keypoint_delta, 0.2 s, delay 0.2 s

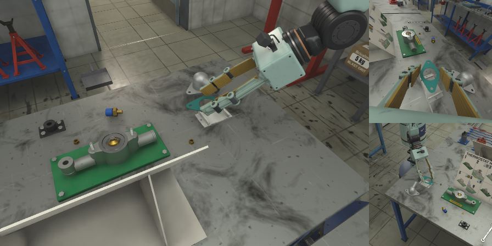R 80 454 525, -75 66 3, 3 -1 100, 69. Camera 538, 1 73 68, 100 -2 0

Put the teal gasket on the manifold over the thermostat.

R420462464509501485492501476
